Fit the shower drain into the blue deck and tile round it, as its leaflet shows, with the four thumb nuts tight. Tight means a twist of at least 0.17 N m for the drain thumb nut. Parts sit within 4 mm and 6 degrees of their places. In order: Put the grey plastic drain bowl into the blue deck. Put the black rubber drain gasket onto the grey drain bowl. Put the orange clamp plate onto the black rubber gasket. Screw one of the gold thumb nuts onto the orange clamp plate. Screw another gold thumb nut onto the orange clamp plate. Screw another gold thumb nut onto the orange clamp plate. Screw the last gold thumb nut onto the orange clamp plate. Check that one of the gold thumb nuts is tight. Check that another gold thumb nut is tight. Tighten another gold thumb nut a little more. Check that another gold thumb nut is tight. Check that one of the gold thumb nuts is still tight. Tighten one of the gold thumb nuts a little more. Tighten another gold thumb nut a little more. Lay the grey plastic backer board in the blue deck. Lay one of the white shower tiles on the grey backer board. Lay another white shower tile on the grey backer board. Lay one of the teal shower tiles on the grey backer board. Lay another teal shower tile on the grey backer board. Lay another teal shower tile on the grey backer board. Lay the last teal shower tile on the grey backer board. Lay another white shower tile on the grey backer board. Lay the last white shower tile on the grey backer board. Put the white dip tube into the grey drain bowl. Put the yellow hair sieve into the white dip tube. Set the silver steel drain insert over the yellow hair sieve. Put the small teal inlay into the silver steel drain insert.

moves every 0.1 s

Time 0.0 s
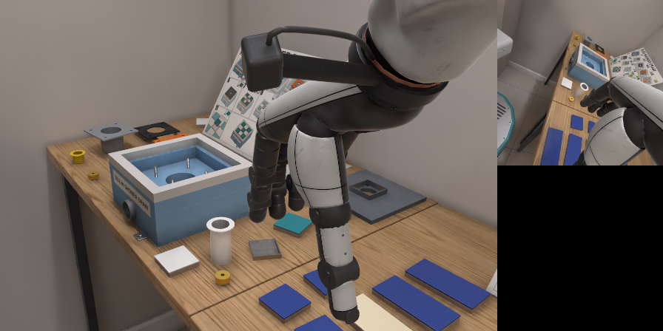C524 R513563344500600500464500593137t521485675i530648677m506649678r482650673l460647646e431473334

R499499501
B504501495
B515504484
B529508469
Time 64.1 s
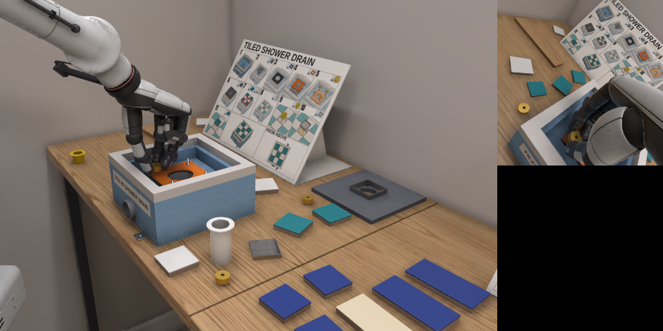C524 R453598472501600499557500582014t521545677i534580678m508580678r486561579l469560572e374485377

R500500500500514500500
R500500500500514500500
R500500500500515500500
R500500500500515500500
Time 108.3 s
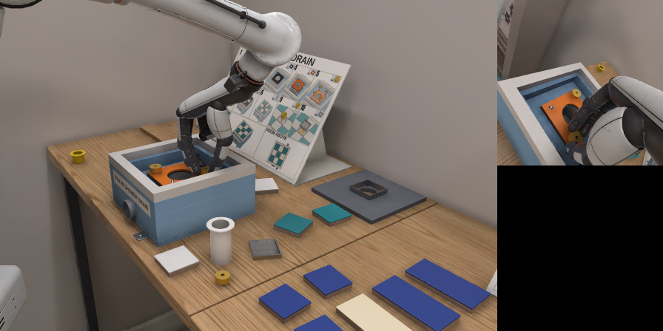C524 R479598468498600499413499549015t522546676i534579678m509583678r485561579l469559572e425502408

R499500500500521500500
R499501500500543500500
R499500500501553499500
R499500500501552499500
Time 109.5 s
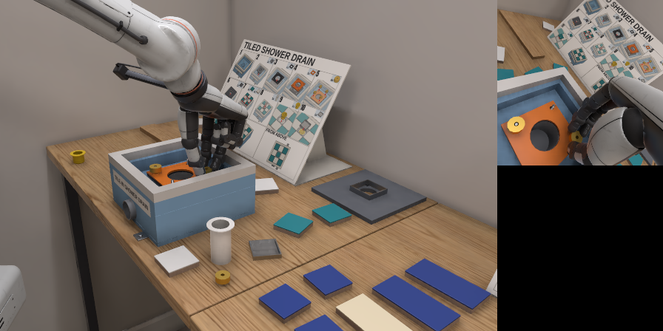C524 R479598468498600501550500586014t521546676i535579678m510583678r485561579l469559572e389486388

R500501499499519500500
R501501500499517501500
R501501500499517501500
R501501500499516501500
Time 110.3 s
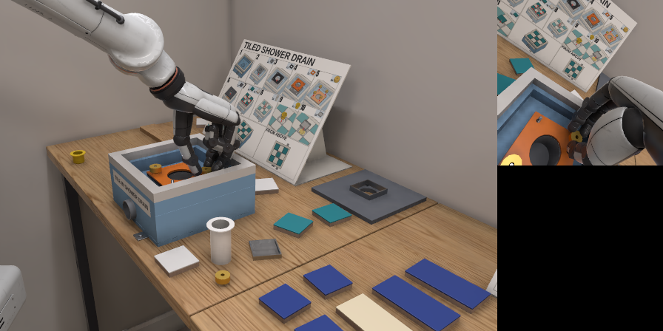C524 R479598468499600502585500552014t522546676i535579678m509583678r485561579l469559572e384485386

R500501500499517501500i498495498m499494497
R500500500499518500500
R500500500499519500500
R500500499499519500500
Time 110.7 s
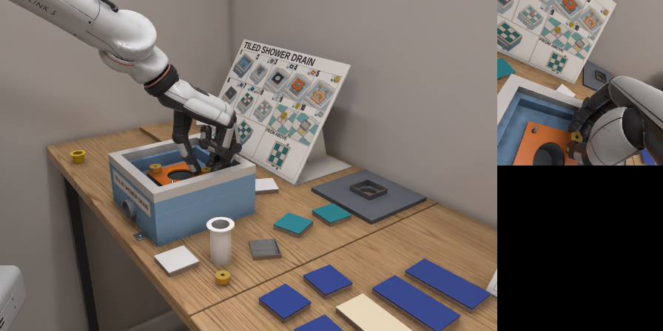C524 R479598468499600502596500528014t522546676i534580678m509583678r485561579l469559572e384485387

R500500499499519500500
R500500499499528500500
R500500499499540500500
R500501499499547500500t500510498
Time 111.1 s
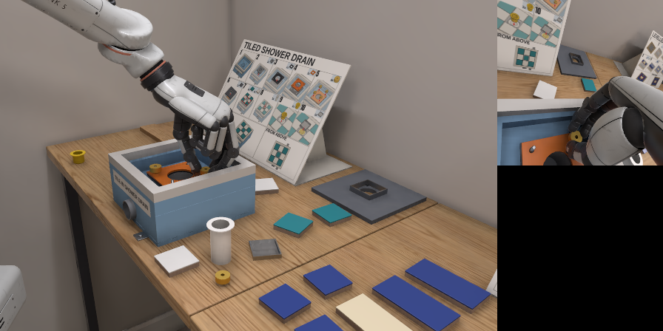C524 R479598467500600502600501493014t523546676i534580678m508583677r485561579l469559572e388486394

R500500499498550501500
R500500498498551501500
R499502498499553501500
R499502498500554502500
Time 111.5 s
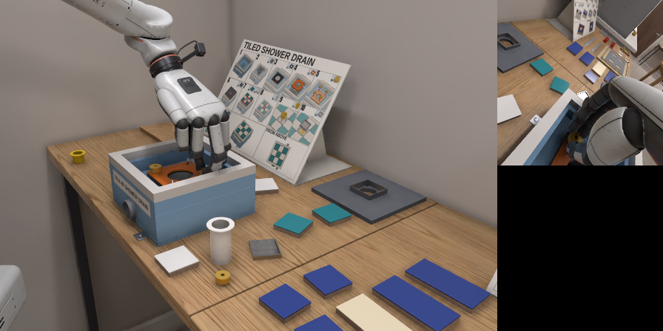C524 R479598467502600500560499420014t522546677i534579678m509582677r485561579l469559572e399493412

R499502498500555502500
R499502498500556502500
R498502498500555502500m500497499
R498502498501556502500
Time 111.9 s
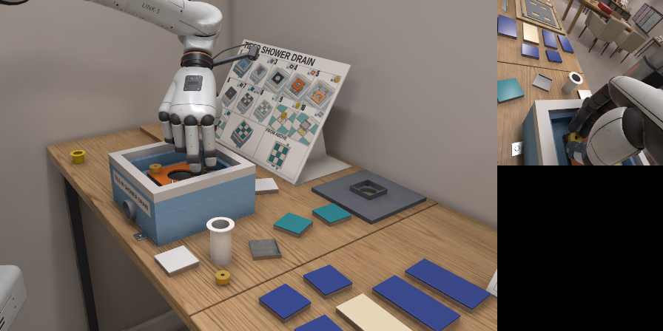C524 R479598467502600499492499400014t522545677i534579678m508581677r485561579l469559572e415505425

R498502499501555502500
R498501499501554502500
R498502499502553501500
R498501499502548501500t501509497i499497499m500497499
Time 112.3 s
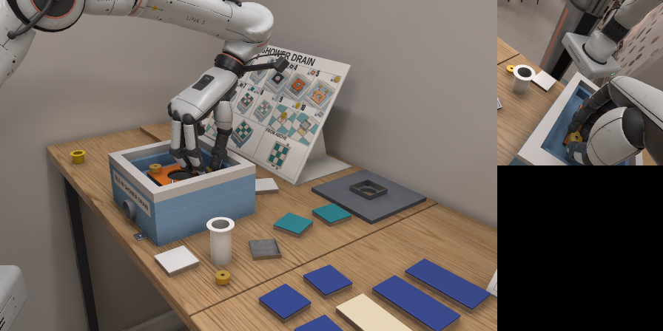C524 R479598467501600497416499446014t521545677i534579678m508582677r485561579l469559572e427512424

R499499499502531501500t501504499i500499500m500499500
R499497499t501500500i500501500m500501500
R499496499t501499500i500502500m500501500
Rt501499500i500502500m500502500
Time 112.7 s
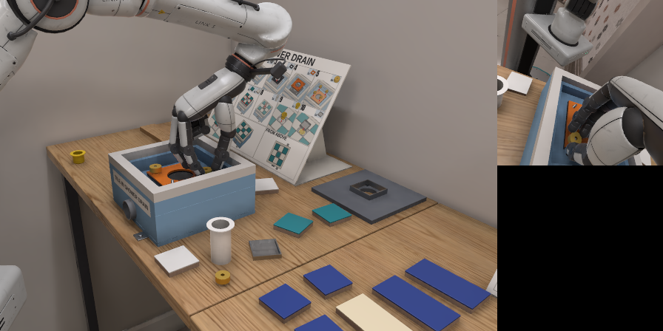C524 R479597467499600498404499471017t521543677i534580678m508583678r485561579l469559572e429512421

Rt500498500i500503500m500503500
Rt500495500i500506500m500506500r500499501l500499501
Rt500497500i500509500r500498506l501498505
Rt500500499i500507500m500504500r500498505l500498504
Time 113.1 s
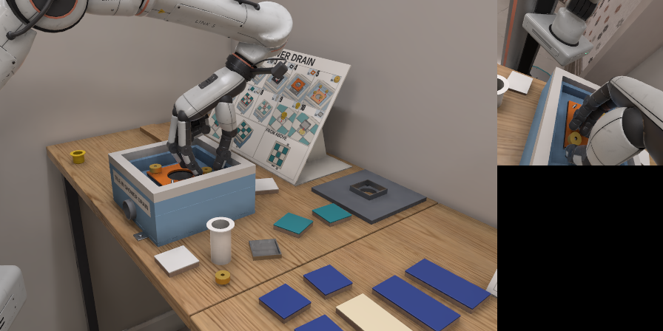C524 R479597467499600498404499471027t521540677i534586678m509588678r485560581l468558573e429512421

R499499500500498500500t500503500r500498509l501498508
R499497500500483500500r500500506l501499505
R499495500501466500500r500500505l501500504
R498495500500455500500r500500503l501500502
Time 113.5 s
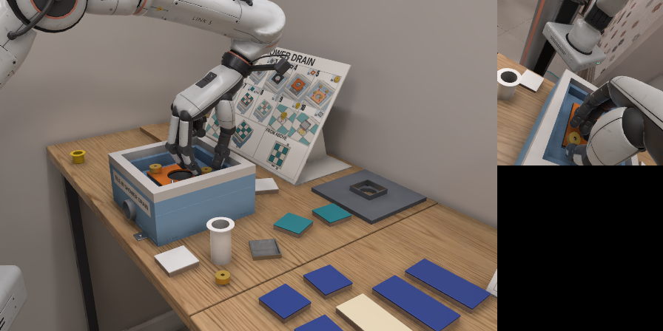C524 R479596467499600500415499447027t521542677i534590678m509590678r486558590l469556581e427512423

R499497500499449500500r500500503l500500502
R500500500499445500500r500500502l500500502
R500500500499444499500r500499502l500500502
R499499500499444499500
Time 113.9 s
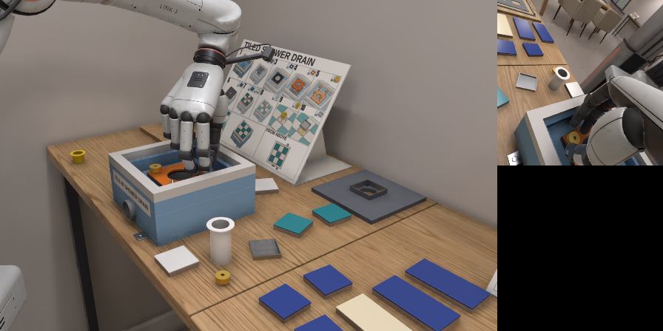C524 R479596467499600500479500402026t521542677i534590678m509590678r486558593l469556583e416505425

R499498500499444499500l501499501
R499498499500445499500l501499501
R498498500500445499500
R498498500500447499500
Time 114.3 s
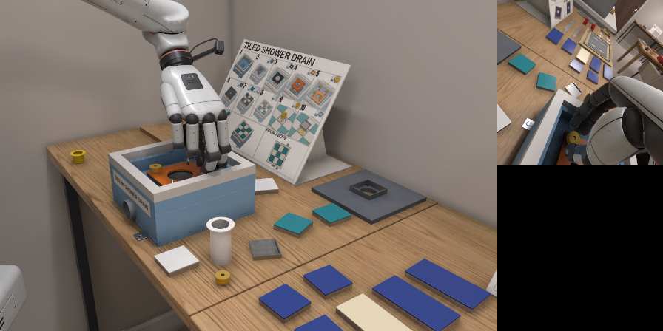C524 R479596468499600500558500418025t521542677i534590678m508587677r486557594l470555585e401493413

R499499499501448499500m501504502
R499499498501448499500m501505502
R499499498501450499500m501506502
R499499499502453500500
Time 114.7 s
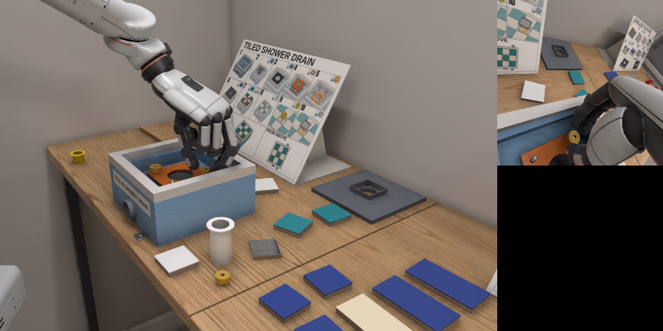C524 R479596467499600498598501482027t521542677i534590678m509591678r486557594l470555585e389487395

R499499499502461500500m500501500
R499498499502473499500m500499500
R499498499502480499500m500498499
R500499499502481499500
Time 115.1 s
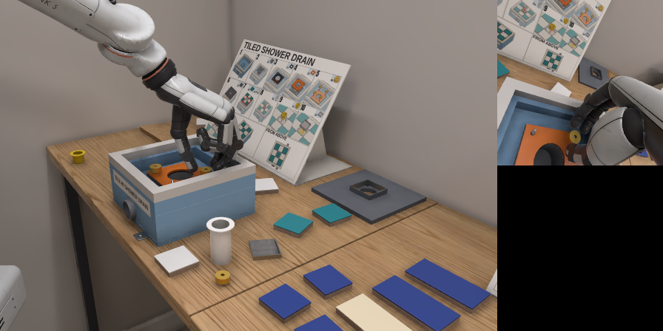C524 R479596467499600499597502525027t521542677i534590678m509592678r486557594l470555585e384485387

R500499500501482500500
R500499500501482500500
R500499499501482500500
R500499498501483500500
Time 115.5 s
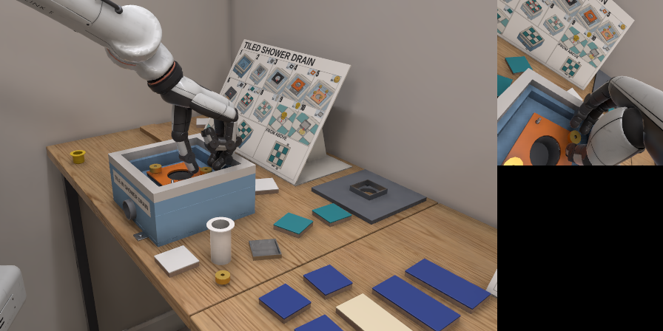C524 R478596467499600499584501554026t521542677i534590678m509589677r486557594l470555585e383485385

R501499500501485500500
R501500500501485500500m499501501
R500500500501484500500
R500500500501484501500m500504502
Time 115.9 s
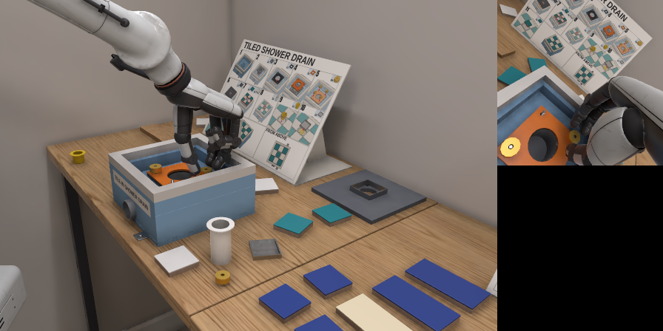C524 R479596467500600499572501570025t521542677i534590678m509588677r486557594l470555585e384485386

R500500500500484501500
R501500500500481501500
R500500501501478501500m500504501
R501500501501477501500m500504501
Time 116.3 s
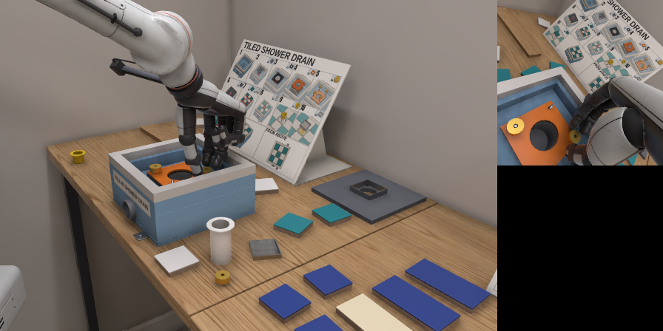C524 R478596467499600499546501589026t521542677i534590678m509589678r486557594l470555585e388486388

R501500500501477501500m500504501
R500500500501475501500
R500500500500468501500
R500500500500462501500m500499499
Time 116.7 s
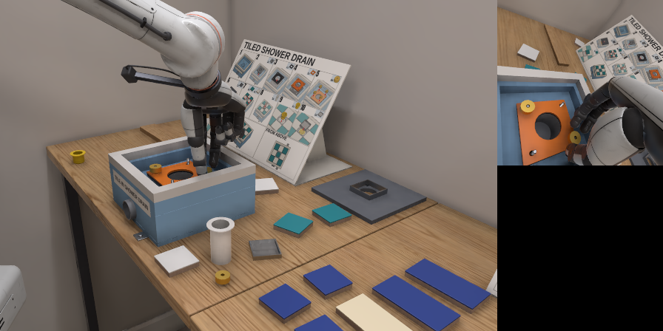C524 R479596467500600500507500600028t521542677i534590678m509593679r486557594l470555585e398488391

R500500500500456501500m500498499
R500500500500451502500m500498499
R501501499499449502500m500498500
R501504499499449502500
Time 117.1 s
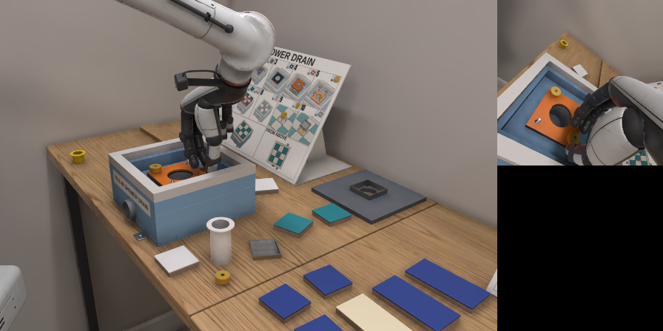C524 R479596467501600500440500580027t521542677i534590678m509591678r486557594l470555585e415495400

R501505499499456502500t500505500i500496500m500496500
R501505500498475502500t500506500i500495500m500495500
R500503500t500506500i500495500m500494500
Rt500505500i500495500m500495500
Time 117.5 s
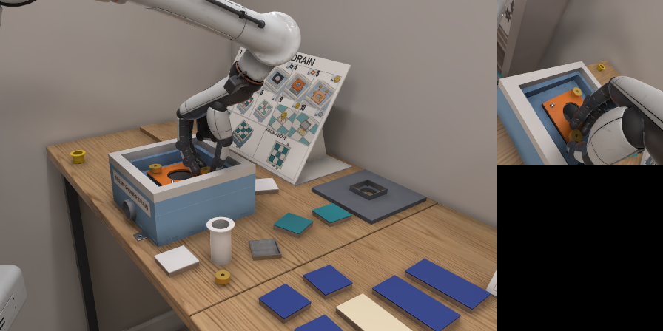C524 R479598467500600500413500548018t521547677i534586678m509586678r486557594l470555585e425502408

R498500499t500503499i499499500m500499499
Rt501507498i499498499m500498498r500500497l500501497
Rt501511496i499497498m500496497r500500496l501501496
R499500499500506501500r500500496
